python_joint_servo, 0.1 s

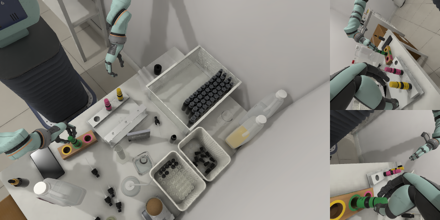R joints 77 46 -63 82 126 -68 -59, 570 -59 116, 31 12 -94, -39 92 0, 12, tips 12 24 104, 20 48 105, 5 49 105. L joints 96 95 -97 126 103 -31 -23, 470 246 168, 30 8 -95, -30 95 -1, 38, tips 12 -14 104, 20 -65 105, 6 -65 105. Torso joints 186. Base. Camera 917 9 928, -23 32 -92, 66 74 9
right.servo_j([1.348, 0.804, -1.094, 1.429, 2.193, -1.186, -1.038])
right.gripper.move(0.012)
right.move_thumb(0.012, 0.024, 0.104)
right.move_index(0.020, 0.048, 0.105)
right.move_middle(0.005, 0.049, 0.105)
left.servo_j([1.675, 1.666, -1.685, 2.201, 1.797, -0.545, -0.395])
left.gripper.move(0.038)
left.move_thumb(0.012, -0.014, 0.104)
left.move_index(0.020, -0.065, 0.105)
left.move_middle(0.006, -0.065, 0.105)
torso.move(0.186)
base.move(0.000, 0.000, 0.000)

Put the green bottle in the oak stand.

right.servo_j([1.348, 0.805, -1.094, 1.430, 2.193, -1.186, -1.037])
right.gripper.move(0.000)
right.move_thumb(0.013, 0.031, 0.103)
right.move_index(0.019, 0.045, 0.104)
right.move_middle(0.005, 0.045, 0.104)
left.gripper.move(0.039)
left.move_thumb(0.012, -0.014, 0.105)
